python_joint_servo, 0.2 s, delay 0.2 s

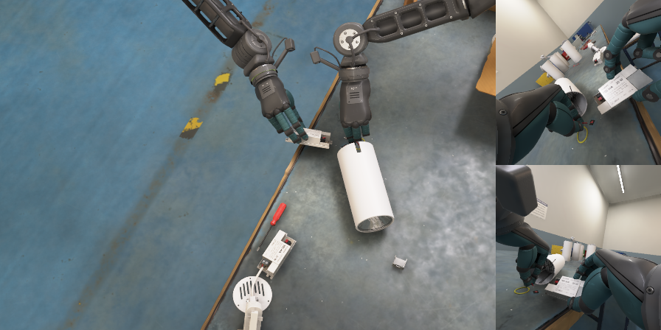R joints 40 13 -92 72 -69 -26 148, 493 169 41, 26 67 -69, 77 29 57, 34, tips 16 22 124, 24 71 125, 6 70 125, -10 43 56. L joints 25 52 -71 110 -10 -78 94, 457 280 27, 15 20 -97, -91 -36 -22, 0, tips 12 -43 124, 17 -52 125, 6 -45 63, -10 -43 56. Torso joints 409. Base. Camera 1242 498 1352, -42 -27 -87, -42 90 -8
right.servo_j([0.701, 0.221, -1.607, 1.260, -1.210, -0.450, 2.586])
right.gripper.move(0.034)
right.move_thumb(0.016, 0.022, 0.124)
right.move_index(0.024, 0.071, 0.125)
right.move_middle(0.006, 0.070, 0.125)
right.move_ring(-0.010, 0.043, 0.056)
left.servo_j([0.434, 0.912, -1.234, 1.927, -0.174, -1.356, 1.634])
left.gripper.move(0.000)
left.move_thumb(0.012, -0.043, 0.124)
left.move_index(0.017, -0.052, 0.125)
left.move_middle(0.006, -0.045, 0.063)
left.move_ring(-0.010, -0.043, 0.056)
torso.move(0.409)
base.move(0.000, 0.000, 0.000)

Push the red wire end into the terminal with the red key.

right.servo_j([0.667, 0.182, -1.609, 1.271, -1.115, -0.517, 2.445])
right.gripper.move(0.019)
right.move_thumb(0.018, 0.051, 0.115)
right.move_index(0.022, 0.056, 0.121)
right.move_middle(0.006, 0.058, 0.120)
left.servo_j([0.360, 0.946, -1.150, 1.946, -0.143, -1.294, 1.877])
left.move_thumb(0.016, -0.053, 0.121)
left.move_index(0.018, -0.041, 0.121)
left.move_ring(-0.010, -0.042, 0.057)
